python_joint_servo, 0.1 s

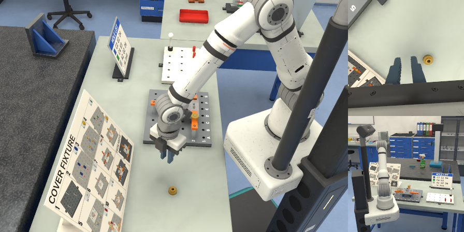R joints -83 28 117 0 35 -34, 116 459 946, 0 0 -100, -89 -45 0, 18. Torso joints 543. Base. Camera -497 772 1816, 63 -34 -70, -44 -90 4
arm.servo_j([-1.450, 0.482, 2.048, -0.002, 0.609, -0.588])
arm.gripper.move(0.018)
torso.move(0.543)
base.move(0.000, 0.000, 0.000)

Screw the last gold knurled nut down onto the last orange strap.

arm.servo_j([-1.465, 0.478, 2.032, -0.035, 0.649, -0.546])
arm.gripper.move(0.047)
